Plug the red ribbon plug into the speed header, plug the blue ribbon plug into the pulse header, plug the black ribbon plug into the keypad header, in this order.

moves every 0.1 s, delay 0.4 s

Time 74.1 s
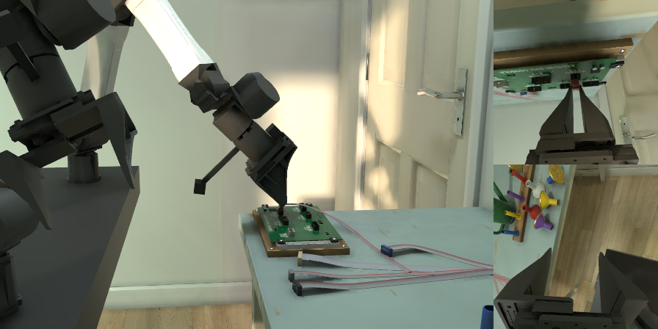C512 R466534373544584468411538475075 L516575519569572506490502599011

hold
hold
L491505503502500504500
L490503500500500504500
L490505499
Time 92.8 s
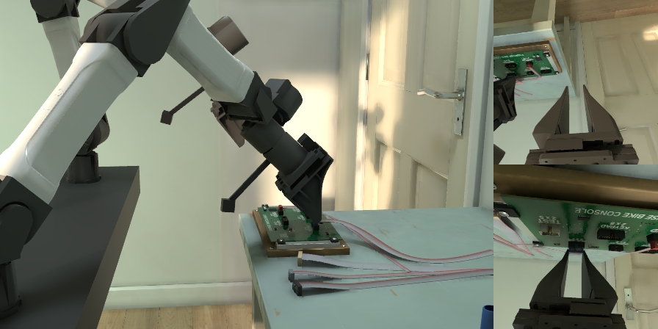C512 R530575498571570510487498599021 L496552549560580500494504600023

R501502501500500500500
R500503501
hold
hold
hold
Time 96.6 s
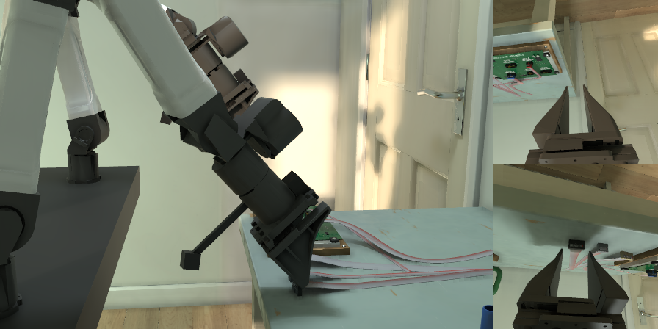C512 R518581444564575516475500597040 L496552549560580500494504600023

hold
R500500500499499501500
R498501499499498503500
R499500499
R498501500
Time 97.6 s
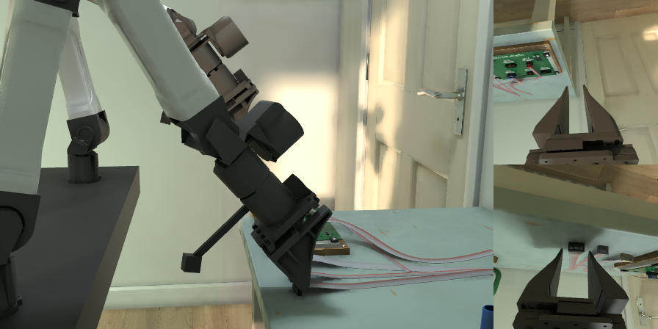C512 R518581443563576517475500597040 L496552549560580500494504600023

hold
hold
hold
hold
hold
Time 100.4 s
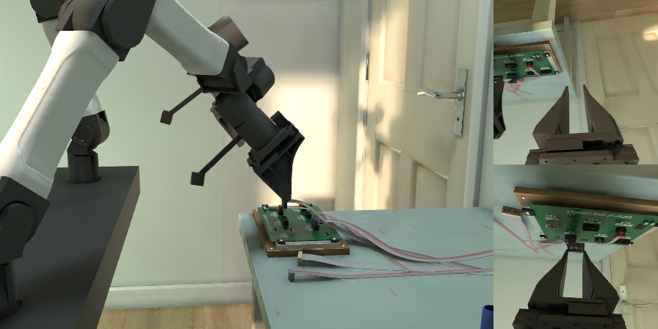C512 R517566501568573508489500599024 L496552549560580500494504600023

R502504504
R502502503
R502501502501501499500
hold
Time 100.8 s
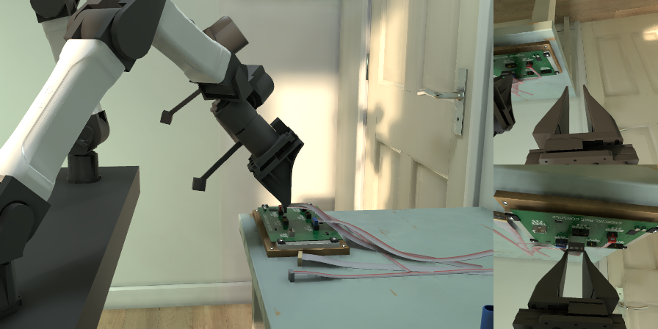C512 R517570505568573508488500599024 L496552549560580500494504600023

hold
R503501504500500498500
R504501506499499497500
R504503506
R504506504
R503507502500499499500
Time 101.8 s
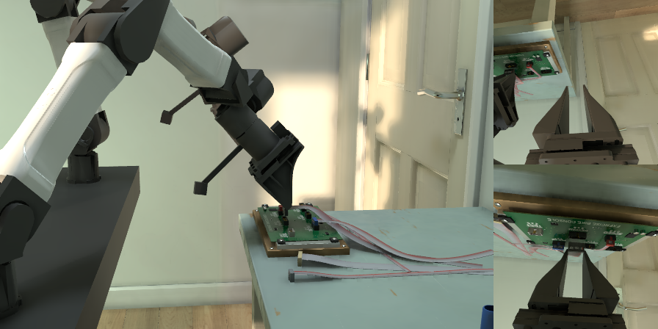C512 R517571506569572508488500599024 L496552549560580500494504600023

R497508498
R497507499498499502500
hold
R497506499
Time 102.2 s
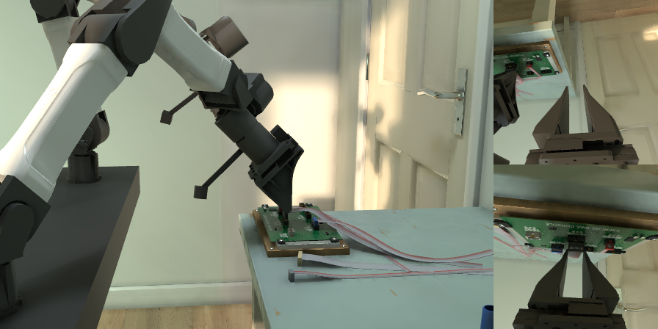C512 R517573506569572508487501599024 L496552549560580500494504600023

hold
hold
hold
R493508496497498504500
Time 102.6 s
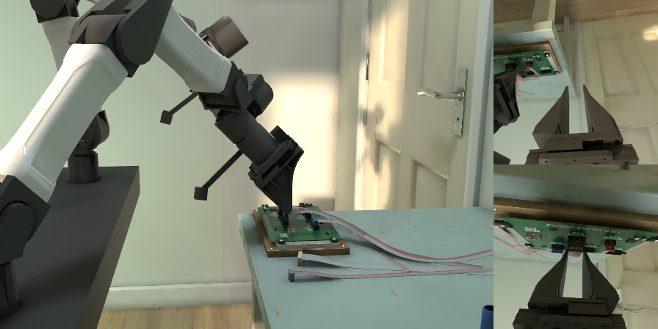C512 R517573506569572508487501599024 L496552549560580500494504600023

R489511493496498507500
R486516491495497509500
R482522489494497511500
R478528486492496513500
R474534482491496515500
R468540478489496518500
R462546475487495521500
R456553471485495524500
R452557467484494526500
R452554467484495526500
R455546469486495525500
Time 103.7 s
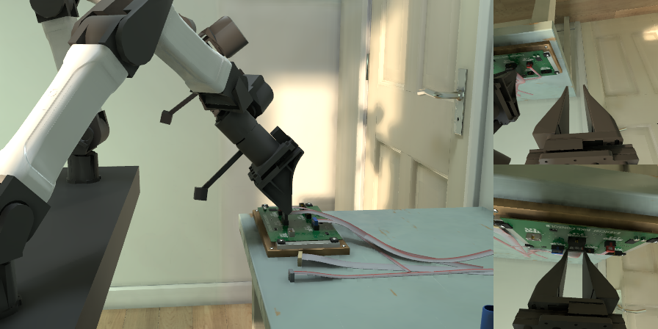C512 R517575505568573508487502599024 L496552549560580500494504600023

R471529480491496517500
R487514490496498510500
R490510493497498508500
hold
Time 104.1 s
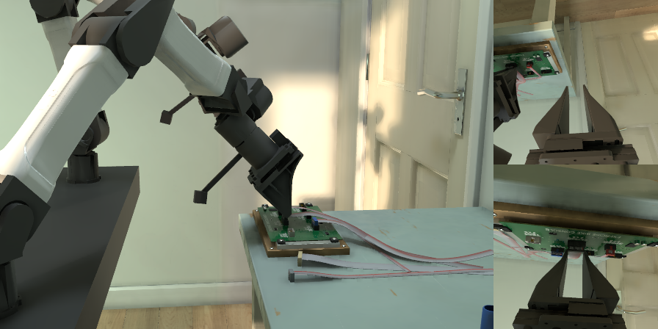C512 R516579504567574506486504599024 L496552549560580500494504600023

R487519490
hold
R488518491495498508500
R498503500499499502500
R509488509504500496500
R511485511505501495500
R511486511
hold
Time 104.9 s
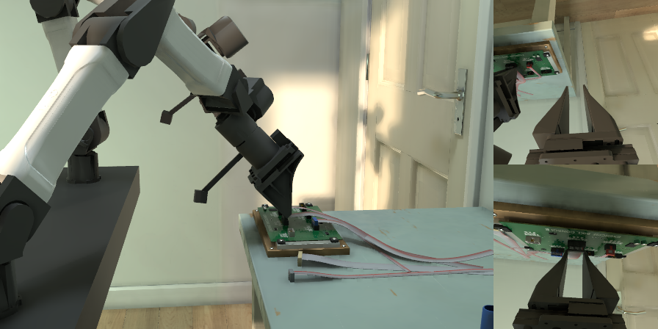C512 R517576505568573508487501599024 L496552549560580500494504600023

hold
R506496506503500497512
R502502503502499499500
R501503502501499499500
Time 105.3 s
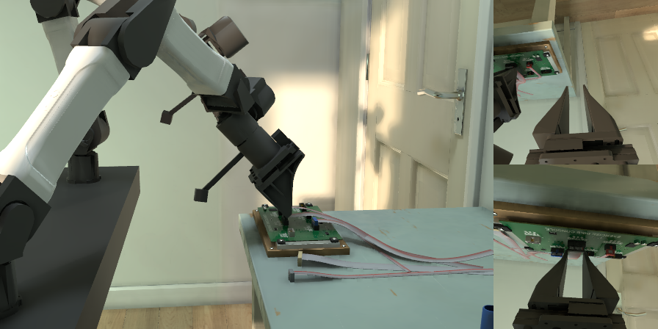C512 R517574506568573508487501599024 L496552549560580500494504600023

hold
hold
R500500501
hold
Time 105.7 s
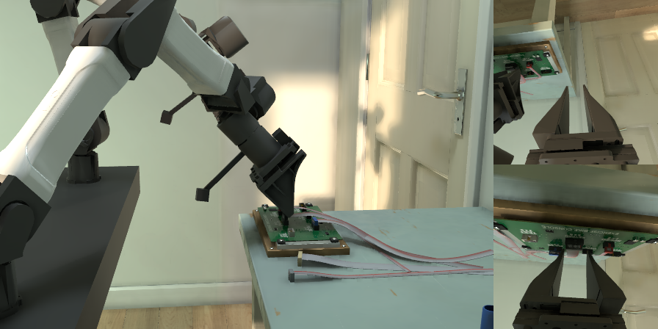C512 R518575506568572509487500599036 L496552549560580500494504600023

hold
hold
hold
R494488498499501503500
R487476493499503506500
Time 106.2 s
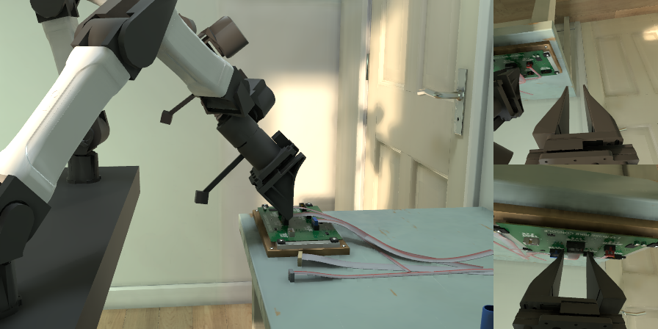C512 R518575506568573509487501599036 L496552549560580500494504600023

R478461487498504509500
R468453480498504510500
R459455472497503511500
R455461466497502510500
R462471468497502507500
R473480475497501503500
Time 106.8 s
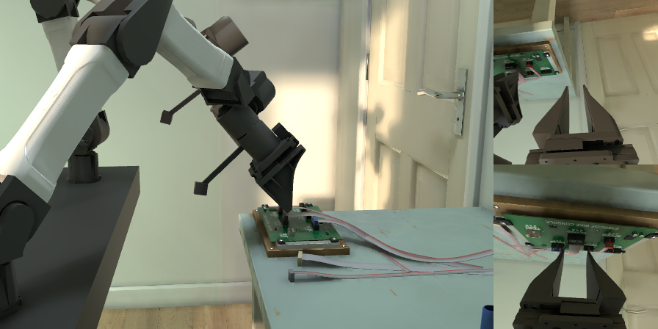C512 R516568506567574508489499599036 L496552549560580500494504600023

R484488486
hold
hold
hold
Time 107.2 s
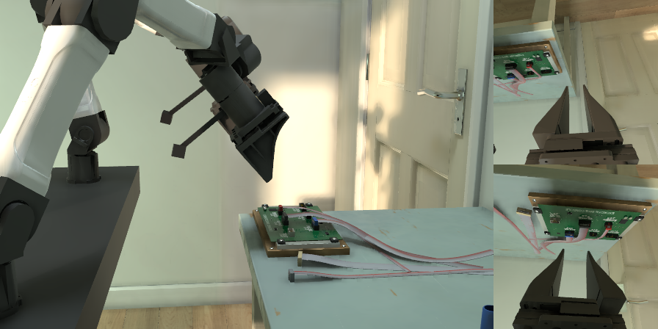C512 R505555498562578506490500599036 L496552549560580500494504600023

hold
R500498497
hold
hold
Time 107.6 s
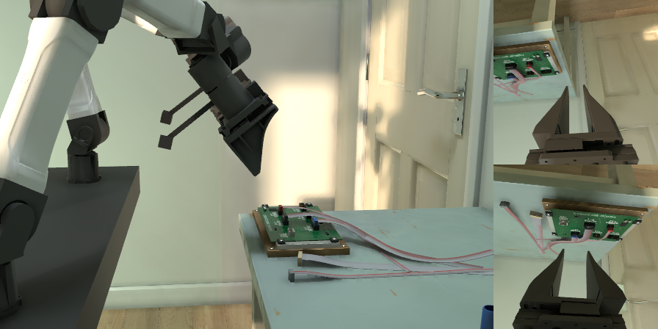C512 R503553496561579506489501599036 L496552549560580500494504600023

hold
hold
hold
hold
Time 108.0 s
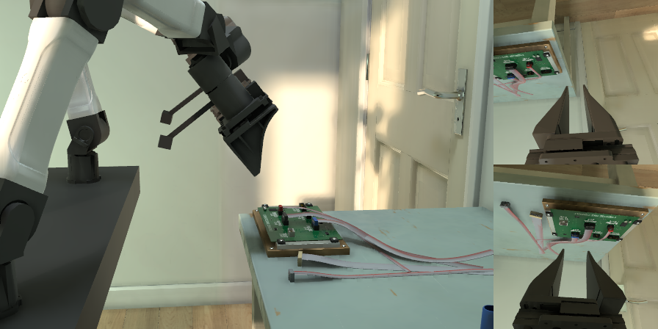C512 R503553496561579506490501599036 L496552549560580500494504600023

hold
hold
hold
hold
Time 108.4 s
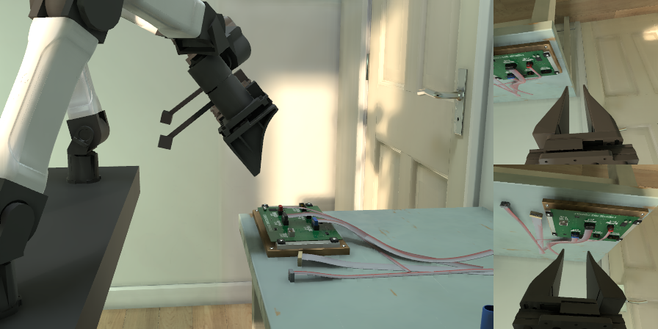C512 R503553496561579506490501599036 L496552549560580500494504600023

done
